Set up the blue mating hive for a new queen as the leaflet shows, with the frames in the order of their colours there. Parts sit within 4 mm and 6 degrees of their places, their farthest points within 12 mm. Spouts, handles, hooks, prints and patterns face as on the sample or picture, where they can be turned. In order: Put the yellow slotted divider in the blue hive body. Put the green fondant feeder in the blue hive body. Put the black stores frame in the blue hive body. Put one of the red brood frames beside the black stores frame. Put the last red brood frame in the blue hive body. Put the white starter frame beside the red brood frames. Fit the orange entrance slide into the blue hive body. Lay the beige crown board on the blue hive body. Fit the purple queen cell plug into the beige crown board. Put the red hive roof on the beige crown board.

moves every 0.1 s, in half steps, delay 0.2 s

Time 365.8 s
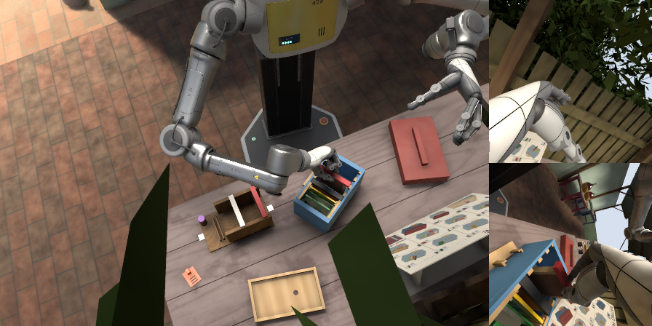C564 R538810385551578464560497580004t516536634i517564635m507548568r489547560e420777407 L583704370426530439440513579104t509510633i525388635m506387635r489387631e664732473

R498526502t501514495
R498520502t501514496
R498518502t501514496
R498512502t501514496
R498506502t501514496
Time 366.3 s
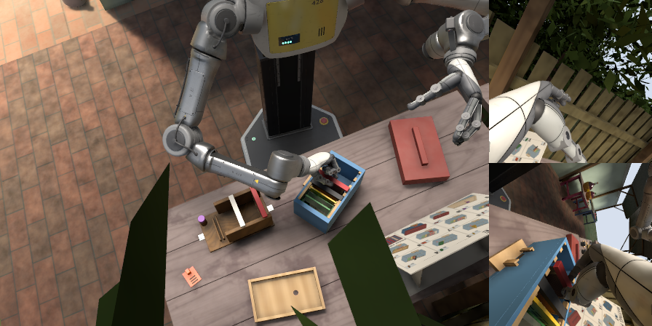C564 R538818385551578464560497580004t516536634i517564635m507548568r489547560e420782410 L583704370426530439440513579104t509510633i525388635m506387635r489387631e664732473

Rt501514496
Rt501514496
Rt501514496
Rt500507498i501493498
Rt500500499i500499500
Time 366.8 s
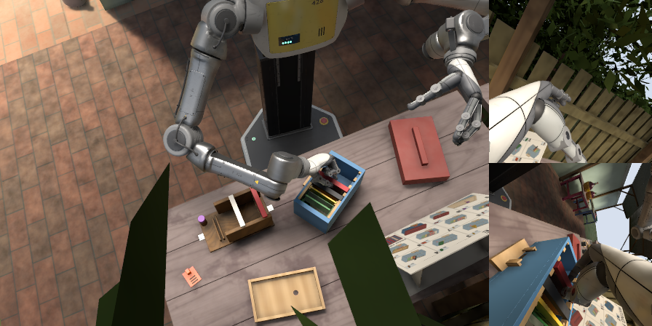C564 R538820385551578464561497580004t516536634i517564635m507548568r489547560e421783411 L583704370426530439440513579104t509510633i525388635m506387635r489387631e664732473

Rt500499500i500501500
hold
Rt500499500i500501500
Ri500501500m500500501
Rt499497500i499504500m500500502r500498505
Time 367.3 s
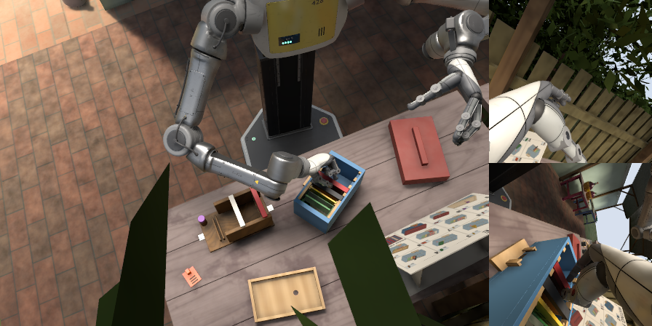C564 R538819385551578464561497580006t516535634i517565635m507548568r489547560e421783411 L583704370426530439440513579104t509510633i525388635m506387635r489387631e664732473

Rm500499507r500497507
Rm500499505r500497507
Rm499499508r500499505
Rt500499500r500500503
Rm500499503
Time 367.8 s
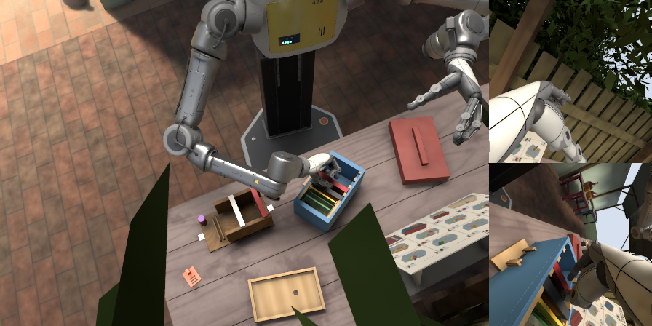C564 R538819385551578464561497580010t516532634i516569635m507547574r489544567e421783411 L583704370426530439440513579104t509510633i525388635m506387635r489387631e664732473

Rm500500502
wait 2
R500482502t500498500i500501500r500500501
R496464502500502500500m500500501
R478448499500506500500
R456446494500510498500i500501500r500500501
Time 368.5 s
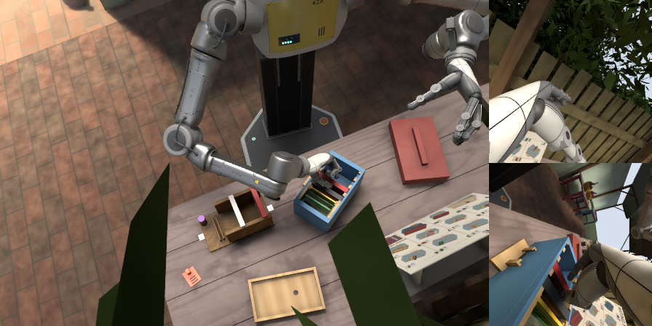C564 R538818385551578464561497580011t515531634i516570635m507547579r489544570e421782411 L583704370426530440440513579104t509510633i525388635m506387635r489387631e664732473

R425464487498516496500
R403490482496522496500
R391504479496526496500
R389508479496528494500
R393508479496528494500
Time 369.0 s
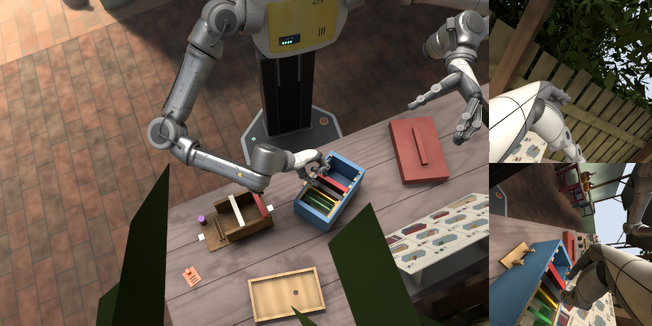C564 R525809383548576457569497572013t515530634i516571635m507547580r489544571e407776415 L583704370426530440440513579104t509510633i525388635m506387635r489387631e664732473

R393508479496526496500
R393506479496526496500m500500501
R393508479496526496500
R401510480496526496500
R411514482496524496500
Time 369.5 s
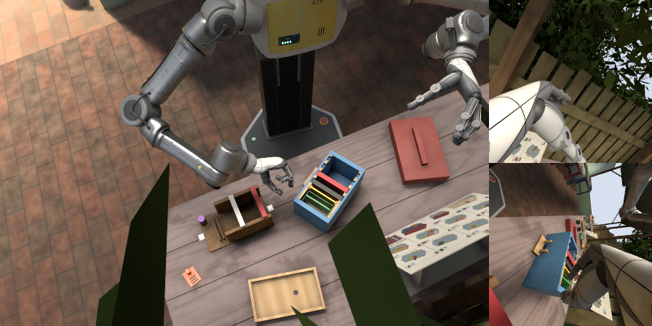C564 R496811376539573444584496554013t515530634i516571635m507547580r489544571e386771434 L583704370426530440440513579104t509510633i525388635m506387635r489387631e664732473

R439524489498516498500
R466536493498510500500
R488538499498504500500
R498534500
R500530502
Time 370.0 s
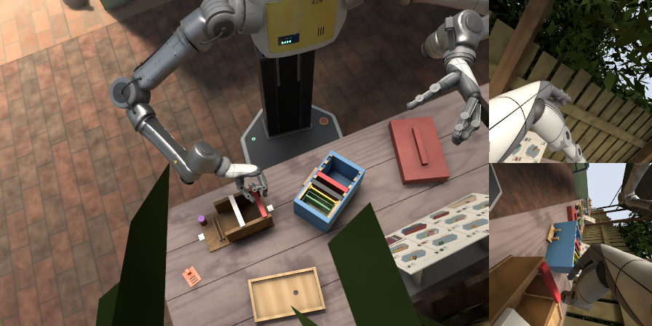C564 R477816372531571437592494540013t515530634i516571635m507547580r489544571e378770449 L583704370426530440440513579104t509510633i525388635m506387635r489387631e664732473

R500526504
R500514504
hold
hold
hold
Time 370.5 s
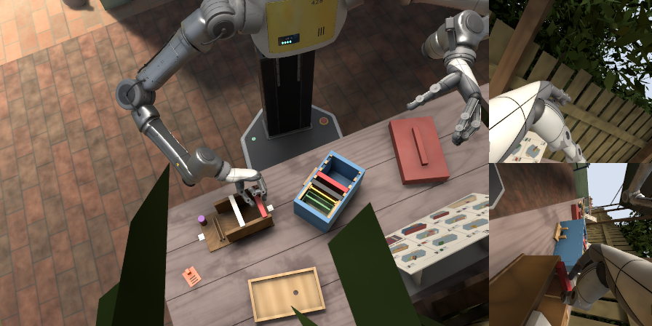C564 R477824372531570436592495539013t515530634i516571635m507547580r489544571e379775451 L583704370426530440440513579104t509510633i525388635m506387635r489387631e664732473

hold
Rt501503500i500497500
Rt501505500i500495500
hold
Rt500504500i500495500
Rt501503500i501495500
Rt501504500i501495500
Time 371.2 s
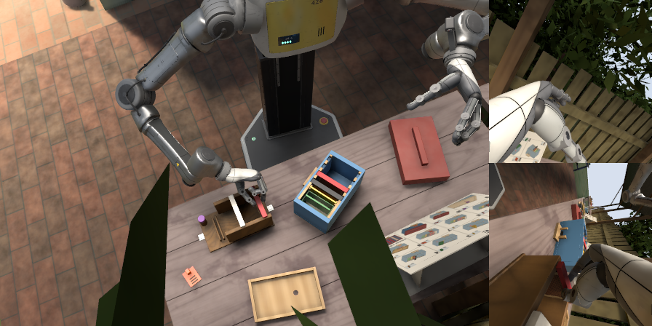C564 R477824372531571436592495539006t516534634i517567635m507547580r489544571e379775451 L583704370426530440440513579104t509510633i525388635m506387635r489387631e664732473

Rt500503499i501496499m500500499
R500500502t501508498i501492497m500500497r500500498
Rt501513495i502487494m500500496r500500497
Rt501514495i502487495r500500497
R500490502t501515496i502486496m500500497r500500497
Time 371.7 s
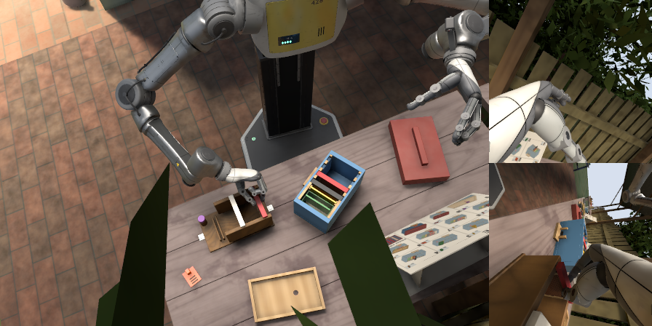C564 R477824372531570436592495539004t516535634i517564635m507547579r489544570e379775451 L583704370426530439440513579104t509510633i525388635m506387635r489387631e664732473

R500472502t501514496i502487496m500500497r500500497e498492494
R500448500t501514496m500500497r500500497
R500422502t501514495i502486495m500500497r500500497
R502402502t501514495m500500497r500501497
R502392504t501514495m500500497r500501497
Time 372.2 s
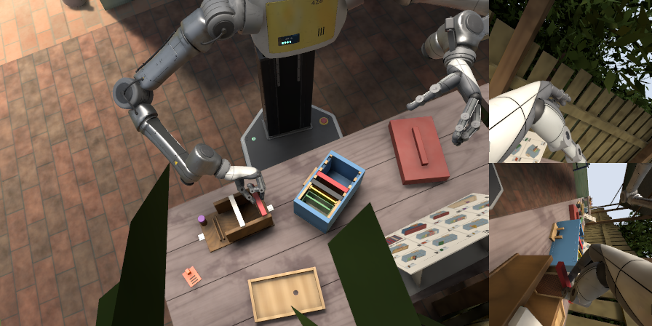C564 R477817372531571436592495539003t516536634i517564635m507547574r489544565e378772450 L583704370426530440440513579104t509510633i525388635m506387635r489387631e664732473

R520398509500494500500t501514496m500500497r500501497
R555420520500486500500t501514496m500500497
R585448526500480500500t501514496m500501497r500501498
R601468532500476498500t501514496
R606480533500476498500t501514495r500501499
